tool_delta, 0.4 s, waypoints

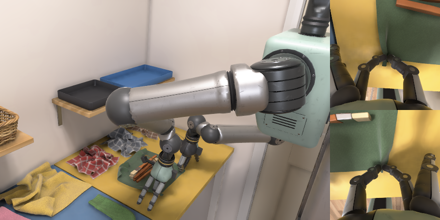R 141 730 1034, -12 99 7, 55 1 84, 0, tips 0 -16 145, 23 91 139, 0 0 145, -23 93 137. L 31 730 863, -12 99 9, 49 -2 87, 0, tips 0 14 145, 23 -99 132, 0 -3 146, -23 -99 132. Base. Camera 1549, 3 41 91, 100 -8 0

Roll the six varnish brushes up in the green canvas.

R500500504499500500500t500524488i500499501m500473481r500494504 L499500502501500500500t500477488i500510507m500528482r500510507 B500500500
